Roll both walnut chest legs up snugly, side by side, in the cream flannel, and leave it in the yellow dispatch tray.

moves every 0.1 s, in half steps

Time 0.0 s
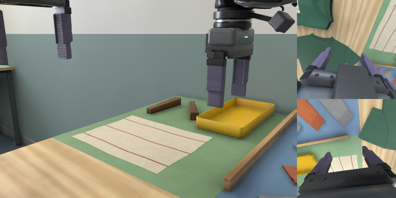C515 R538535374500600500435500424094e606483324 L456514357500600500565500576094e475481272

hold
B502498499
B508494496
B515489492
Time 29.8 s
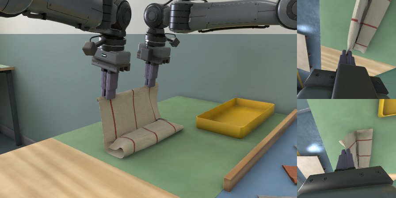C515 R504545460487599510577517439002e594489420 L475546424487599511577517439005e449484334

R575502442507500508500 L575500444505500507500
R573518442507502508500 L574518444505502507500e420480573
R569532448505502507500 L569532448506502506500e445488590
R561544451505500507500 L564544452505500507500e471496597
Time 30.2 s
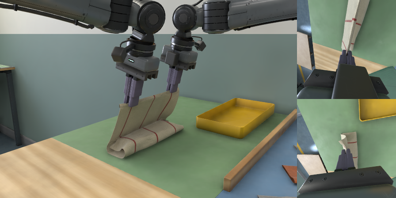C515 R520548448481597515576524439002e617482419 L491548412481597516576525439005e430478351

R555560457507500508500 L555560457504500505500
R549570466507500508500e537476485 L546572462505502507500
R530570477505500507500 L526570478505502507500
R512566487505500507500 L511566490504500505500
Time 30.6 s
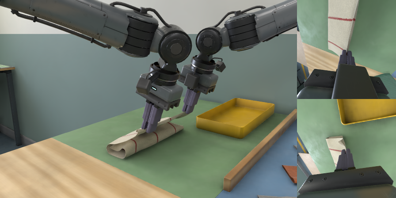C515 R530563440476595519574531440002e625477417 L501563404476595520574531440002e432479371

R501562497505500507500 L501562497504500505500
R500558500504500505500 L500558500504500505500
R500550500504500505500 L498548501504500505500
R500538500504500505511 L498536501503500503511
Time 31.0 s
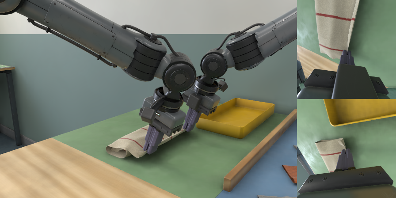C515 R530576439472593523572536441002e622479416 L501576404472593523572537441002e438481378

R501522502 L498520501
L500506500
hold
hold
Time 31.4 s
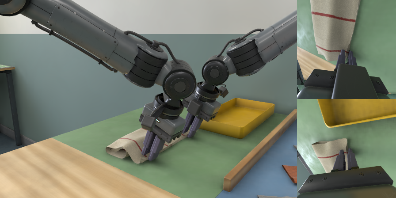C515 R530579440471593524572538442013e621479416 L501578404471593524572537442013e439481378

L500500500
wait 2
R503488497497500497500 L503486497497500499500
R504472494495500493540 L506470494494500494540
R502458493492498488540 L507450491489498487540
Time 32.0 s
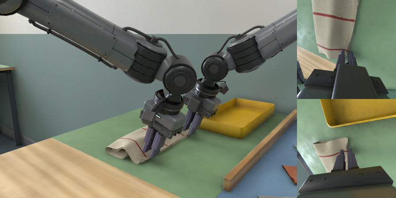C515 R531575439473594522573535441013e622478417 L501575403473594521573534441013e437481376

R495450491488498483540 L500436489485498482540
R472458493488500483540 L482438485485500482540
R451470492489500487540 L465446480487500481540
R440480492490500489540 L452454479488500485540
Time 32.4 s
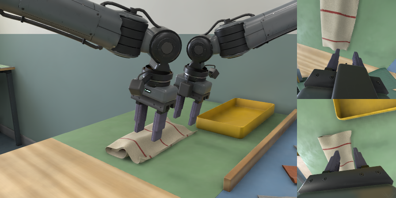C515 R525566437484598513577521439050e617481417 L498562400487599510577517439050e431479352

R440488492490500489536 L446466479490500489540e507482383
R439492494492500488500 L444474480492500490530e523482396
R433496492492500488500 L434478481494500489500e531484408
R428504487489500487500 L422482477492500490500e540488422
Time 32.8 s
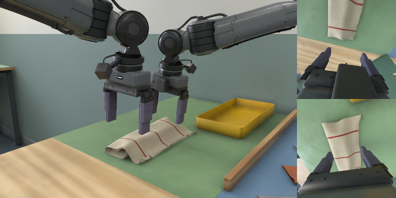C515 R511564436492600506578510438086e601488418 L486555395496600504578505438094e435475328

R435508485489500487500 L424488478494500494500
R454508491492500490500 L445492483494498496500
R477506495 L469498492
hold
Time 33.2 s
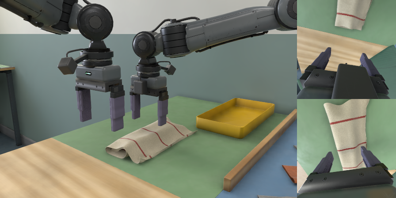C515 R500566434500600500578500438086e587490418 L473553391500600500578499438094e441474320

R499502498500500500500
hold
hold
R497516503
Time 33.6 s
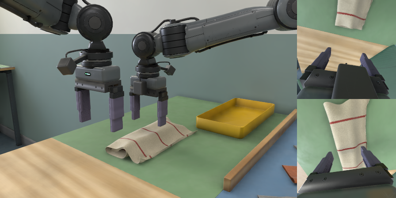C515 R500566433500600500578500438086e587490418 L473553391500600500578500438094e441474320

R494534506
R495548504
R498554501
R500546500
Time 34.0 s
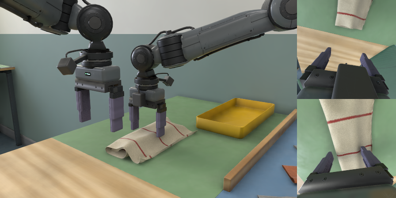C515 R499576434500600500578500438086e582490417 L473553391500600500579500438094e441474320

R500532500
R501516502
hold
hold
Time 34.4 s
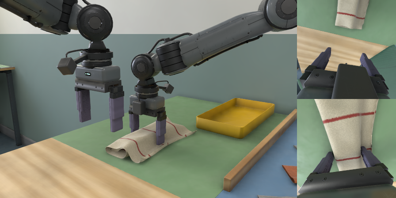C515 R499581434500600500578500438086e581490416 L473553391500600500579500438094e441474320

R500500500500500500460
R500500500500500500460
R500500500500500500460
hold
R500500500500500500469
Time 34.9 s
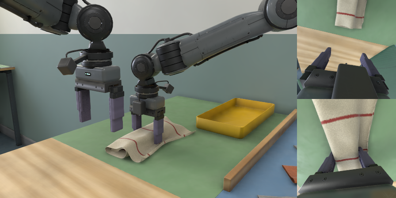C515 R500580434500600500578500438063e581490416 L473553391500600500578500438094e441474320

hold
hold
hold
hold
R500502500
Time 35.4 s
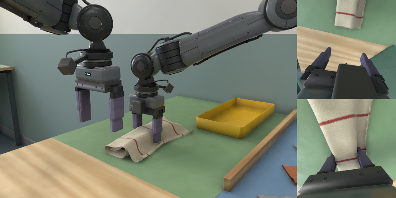C515 R499580434501600499578499438061e581490416 L473553391500600500578500438094e441474320

R500496500
R500486500
R501478502
R501470504
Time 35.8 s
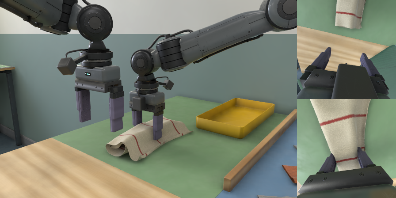C515 R500577434501600499578499438063e582491417 L473553391500600500578500438094e441474320

R501456504
R510448509
R522446515
R540448528
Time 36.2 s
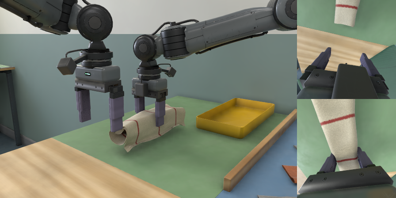C515 R502567436501600499578498438061e588490418 L473553391500600500578500438094e441474320

R554454538
R565464547
R571478551
R576490554
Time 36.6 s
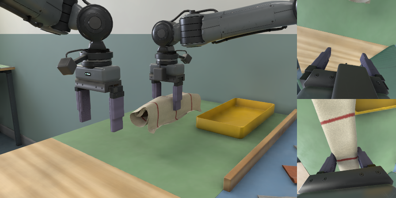C515 R517559446501600499578499438059e599488413 L473553391500600500579500438094e441474320

R579498557503502501500
R580500559
R582500558503502501500
R583498555500504500500
